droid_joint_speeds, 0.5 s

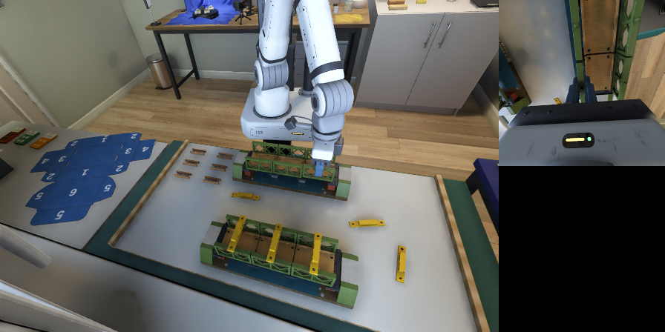R joints -24 18 120 0 42 121, 459 178 104, 0 0 -100, -99 12 0, 9. Torso joints 378. Camera 926 112 599, -67 -19 -72, -18 98 -10

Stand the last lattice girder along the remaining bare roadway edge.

[0.00, 0.02, 0.01, 0.00, -0.03, 0.00, 1.00, 0.000]
